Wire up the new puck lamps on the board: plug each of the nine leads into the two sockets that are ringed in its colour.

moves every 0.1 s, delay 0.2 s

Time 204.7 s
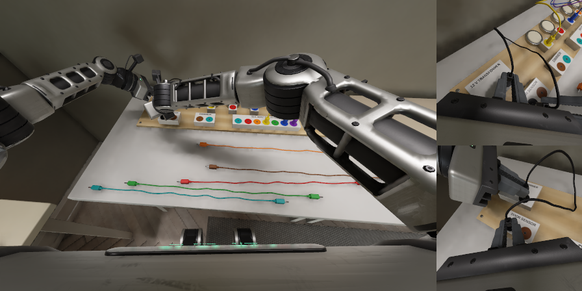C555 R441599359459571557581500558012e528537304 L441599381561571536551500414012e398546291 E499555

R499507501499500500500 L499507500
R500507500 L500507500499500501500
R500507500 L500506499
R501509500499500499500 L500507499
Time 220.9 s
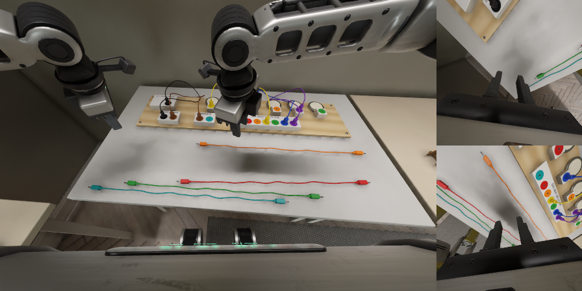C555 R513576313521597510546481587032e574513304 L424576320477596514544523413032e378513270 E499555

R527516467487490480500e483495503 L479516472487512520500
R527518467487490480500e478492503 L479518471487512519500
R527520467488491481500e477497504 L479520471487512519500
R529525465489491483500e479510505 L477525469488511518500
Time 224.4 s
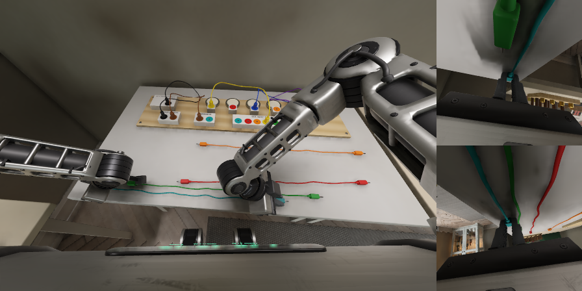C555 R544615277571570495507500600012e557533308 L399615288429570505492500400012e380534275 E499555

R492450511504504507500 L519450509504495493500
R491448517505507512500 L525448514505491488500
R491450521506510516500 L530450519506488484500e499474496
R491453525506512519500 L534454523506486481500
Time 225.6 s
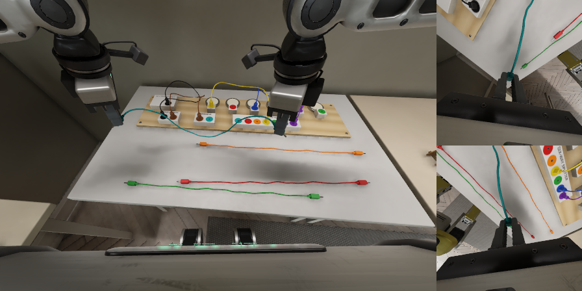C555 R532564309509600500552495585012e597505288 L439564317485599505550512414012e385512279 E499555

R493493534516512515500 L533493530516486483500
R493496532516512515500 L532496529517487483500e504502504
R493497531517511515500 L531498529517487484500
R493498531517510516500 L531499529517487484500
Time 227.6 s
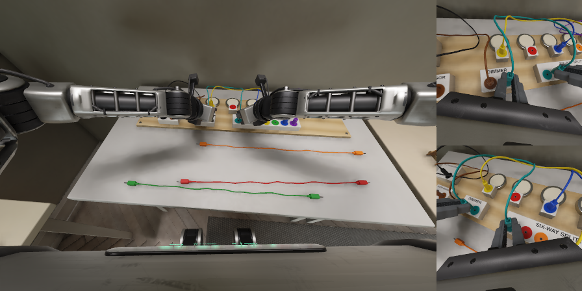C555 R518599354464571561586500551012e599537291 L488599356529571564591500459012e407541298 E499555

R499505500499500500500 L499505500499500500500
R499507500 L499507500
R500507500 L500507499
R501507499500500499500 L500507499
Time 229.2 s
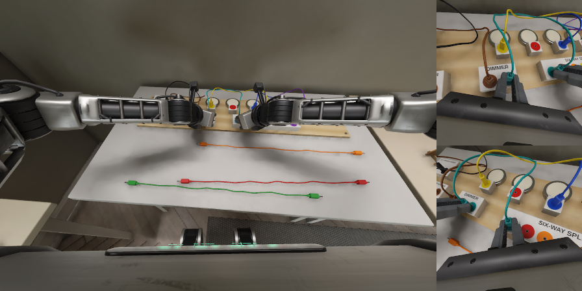C554 R517605355464570561586500551012e598541292 L488605357530570565591500458012e407545298 E499555

R503519498495500498500
hold
hold
R502509499497501499500 L499510498497500501500
R501501499499501500510 L499501499499500501510
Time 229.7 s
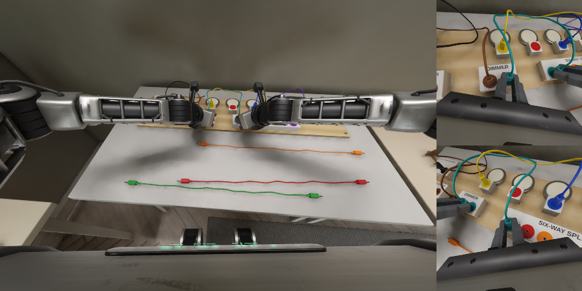C554 R517605355464570561586500551012e598541293 L488605357530570565591500459012e407545298 E499555

R501499500500500500509 L500499499499500500509
hold
R500498500
hold
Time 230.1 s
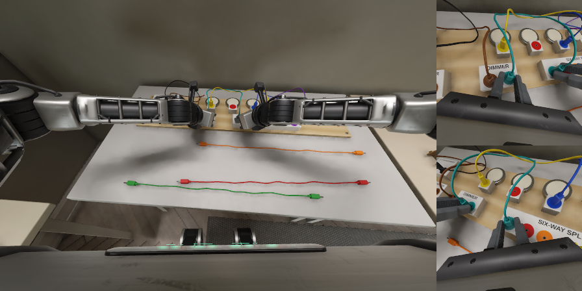C555 R517604354464570561586500551021e599541291 L488604356529570565591500459021e406545296 E499555

R500499499 L500499499
R501496497 L499496498
R504485494e506488498 L497485494e494488499
R506473491 L495472490e489481498
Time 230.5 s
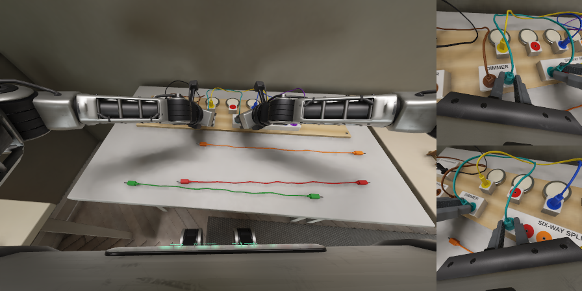C555 R517604353464570561586500551021e599540290 L488604356530571564591499459021e406544297 E499555

R508461485 L491460485e485477495
R509453480 L489454481e482474492
R509452477 L488453479e481472490
R508456477 L487457479
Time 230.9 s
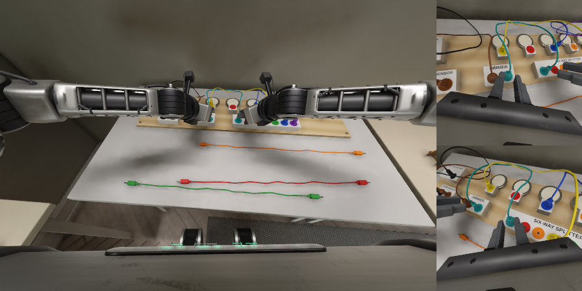C555 R520590348464570561586500551021e605531286 L485590350530571564591499459021e400534294 E499555

R507466480 L488466483
R505476485 L491477487
R502489493 L496489493
R500497498
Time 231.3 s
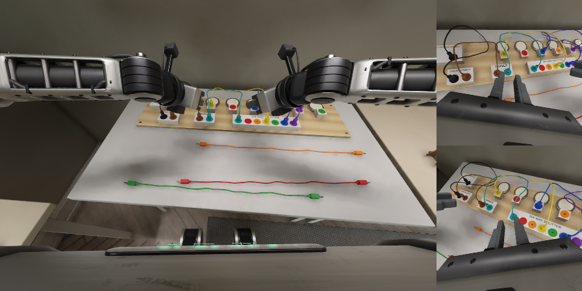C555 R523574340464570561586500551021e610525281 L480574343530571564591500459021e394527291 E499555

L500500501
hold
L500500500 B500500499
B500500489
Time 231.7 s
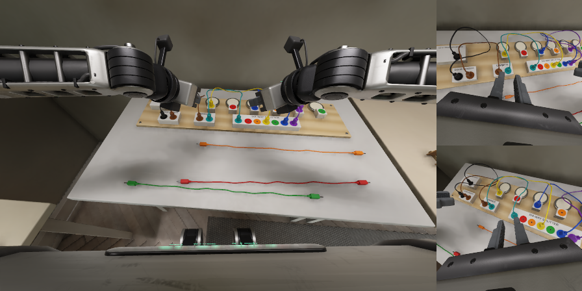C555 R524571338464570561586500551021e611523279 L479571341530571564591500459021e393526289 E499555

B500500475
R502500500 B500500467
L501500500 B500500472
R500500500 B500500486
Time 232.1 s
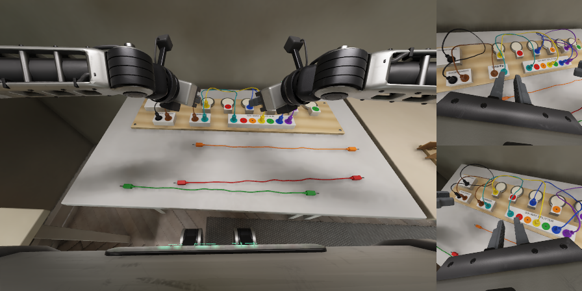C555 R524571338464570561586500551021e611523279 L479571341530571564591499459021e393526289 E499555

R498500500
hold
hold
hold
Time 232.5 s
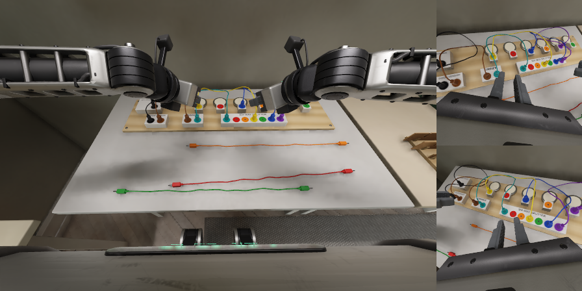C555 R524571338464570561586500551021e611523279 L479571341529571564591500459021e393526289 E499555

R516500499 L498500498
R533500498499499499500 L496500496499501501500
R547501497497497494500 L495501494496503506500
R552502497494494488500 L495502494493506511500
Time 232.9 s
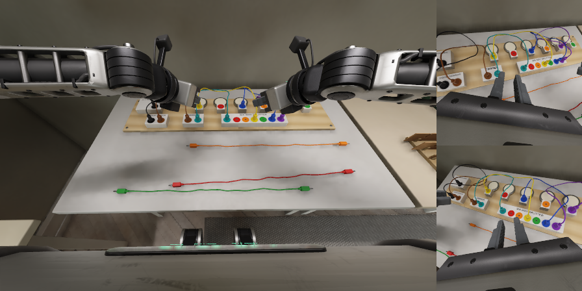C555 R529571337464571561586500551021e613524277 L478571340530571564591499458021e393526289 E499555

R547503498491491484500 L497503495490510516500
R539503499489489480500 L498503496487512519500
R536504499488488478500 L499504497486513520500
R535504499488487479511e494488509 L500504497486513520511
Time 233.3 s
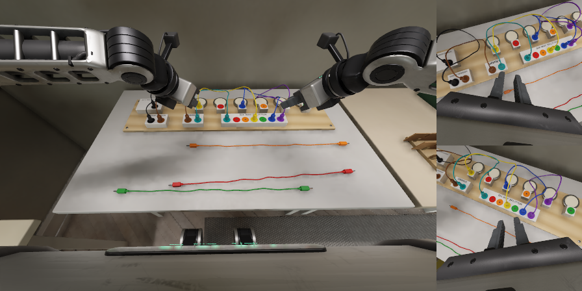C555 R549572336473582550579490560021e620523264 L477572338522583552585511448021e394521290 E499555

R535505498488487479500 L500505496486513520500
R535506498488488478500 L499506495487513520500
R535508498488488478500 L498508495487513520500
R535508498488488478500 L499509495487513520500e534493513
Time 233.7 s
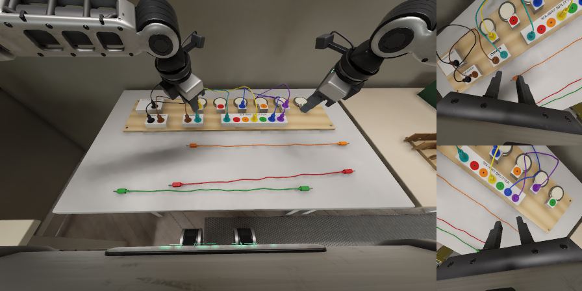C555 R565574335494595530561480577032e618519266 L476574337502595530567521429032e405515297 E499555

R536510497488488478500 L499510495487513521500
R536511497489488479500 L498510494487513521500
R536513496489488479500 L498512494486513520500
R536513496488488478500 L498514494487513520500
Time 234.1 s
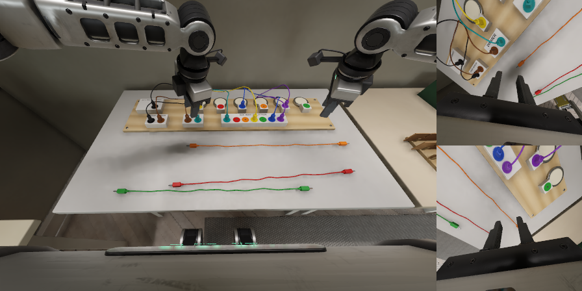C555 R582579334525596512535480591032e615517273 L476579334473596511541522412032e424513304 E499555

R536515496488488478500e493499510 L497515493487513520500
R536517495489489479500 L497517493487513520500e538505503
R538520495489489479500 L496521493487513520500e540505501
R539525495489489480500 L496524493488512519500
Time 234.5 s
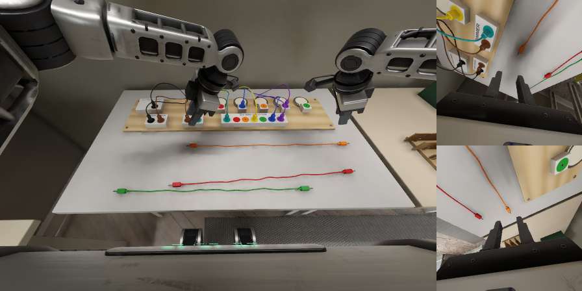C555 R598585332553584503513489599032e612517277 L474585331446584500517511402032e440516306 E499555

R539533496492492486500e502521501 L495532493491508513500
R535538496496495493500e507527494 L495538494495504507500
R524536497499498497500e505524496 L497536496499502503500
R511528499 L499529498
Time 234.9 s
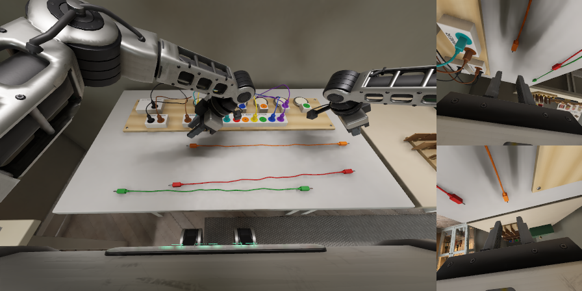C555 R615599330570571500499500600032e612525277 L472598328430571497503500400032e451526306 E499555

R503515500 L499516500
R500505500
hold
hold
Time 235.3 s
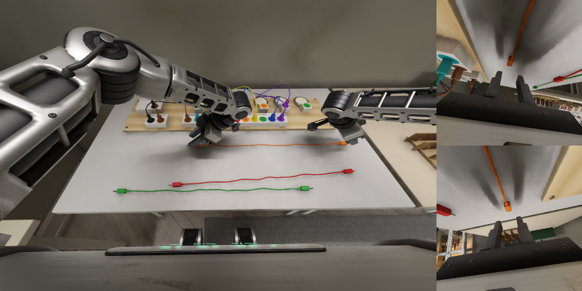C555 R618606330571571501499500600032e612529278 L472606328429571498503500400032e453531306 E499555

R498506502500499500493 L502506502500501500493
R497513504 L503513504
R498516503 L503516503
R500515501 L501515501
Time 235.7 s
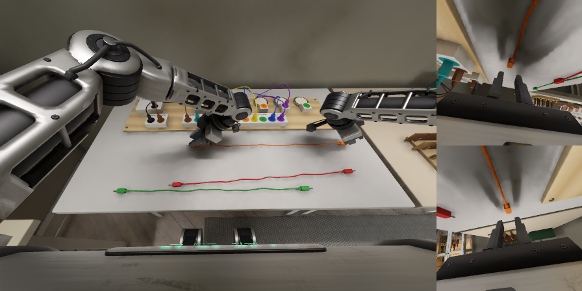C555 R618608330571571502498500600025e612530278 L473608328429571499502500400025e453531306 E499555

R500511500 L500511500
R500506500500500500492 L500507500500500500492
R500505500 L500505500
R500505500 L500505500
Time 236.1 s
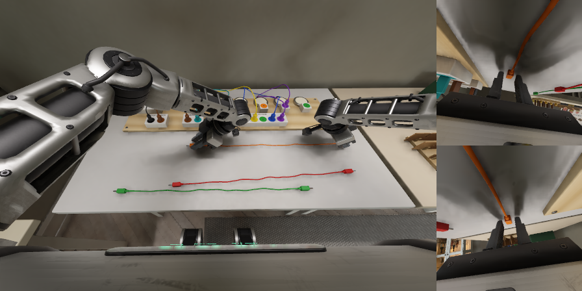C555 R617614331571571501498500600017e610533281 L473614329429571499502500400017e456537305 E499555

hold
hold
R500502500500500500483 L500502500500500500483
hold
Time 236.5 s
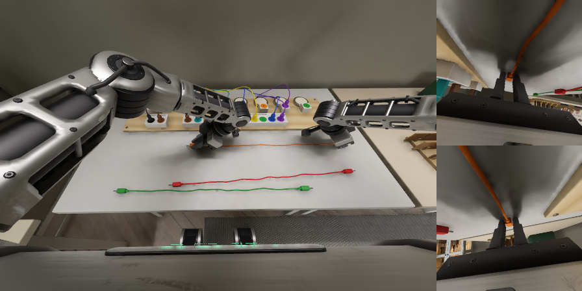C555 R617615331571570501498500600017e610533281 L473615329429570499502500400017e456538305 E499555

R500502501
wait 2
R497486502 L502486501500500499500e499487502
R494469503500500502500 L505469502500500498500e495475503
R489454504502502505500 L509454505502498495500e491468504
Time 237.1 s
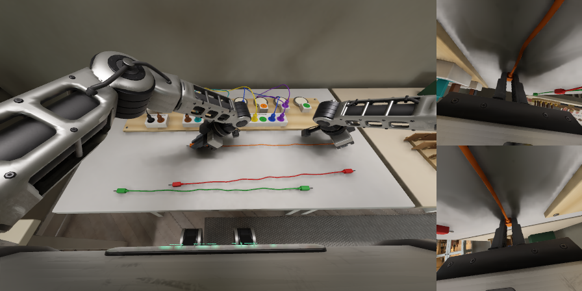C555 R617615331571570501498500600012e610532281 L473615329429570499502500400012e456536305 E499555

R484448506504505509500 L513448508504495491500e488464502
R479446511505508515500 L515445512505491486500
R475446515505511519500 L518446515506489481500
R471448518504513522500 L520449519505487478500
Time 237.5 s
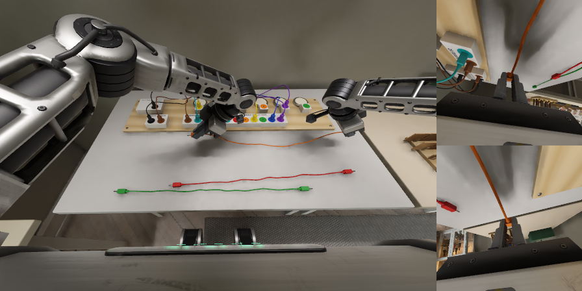C555 R611594333563577501503496600012e613524276 L478594331437578499507504400012e450521306 E499555

R467453521503514523500 L522453522504486478500
R464459525504515522500e485484516 L524459526505485478500e495484498
R462465528505515521500 L526466530506485479500e501488497
R460472530507515521500 L527473532508486479500
